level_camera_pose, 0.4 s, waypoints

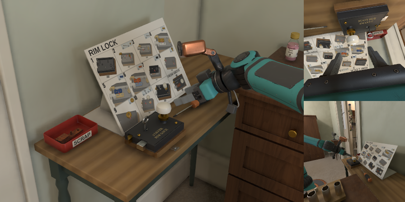R 101 563 1011, -73 57 38, -47 -1 -88, 70. Base. Camera 725, 0 50 87, 100 -1 0
R525641503427557538453499412070 B500500500

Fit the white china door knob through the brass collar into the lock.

R526639502427557538453499412070
